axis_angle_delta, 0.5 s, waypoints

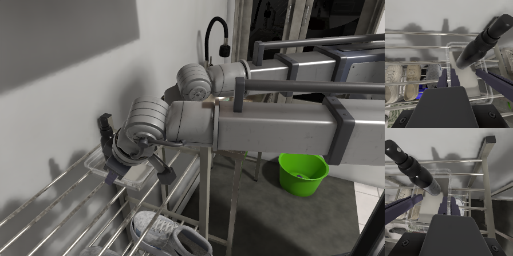R 726 -210 993, 56 -21 -81, -57 -80 -18, 7. L 782 -138 993, 38 -45 -81, -56 -81 18, 8. Camera 690 312 1387, -16 -83 -54, -98 20 -1

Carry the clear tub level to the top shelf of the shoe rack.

right position: 0.0 0.0 -0.6; rotation: -0.43 0.32 0.85 0.6; gripper: 0.5
left position: 0.0 0.0 -0.6; rotation: 0.32 -0.70 0.64 0.2; gripper: 0.8
